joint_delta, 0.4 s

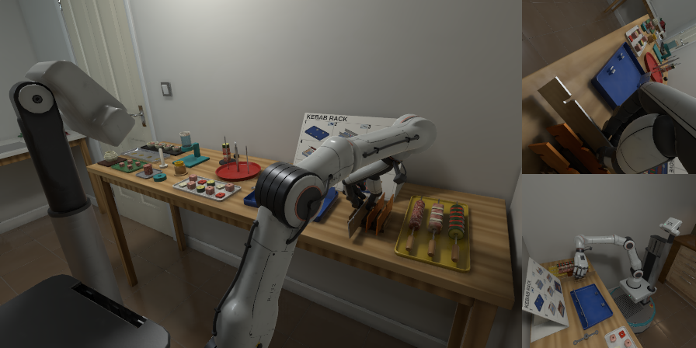R joints 23 18 74 4 105 -155, 639 -105 54, 33 -6 -94, 0 100 -7, 6, tips 21 52 177, 30 79 178, 6 79 178, -18 79 173, -39 81 155. Torso joints 228. Base. Camera -237 -270 529, 79 49 -38, 50 -86 -7

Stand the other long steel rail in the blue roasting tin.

R503502498499503496495t501512497i499491498m500496499r500492500l500493500 B500500500
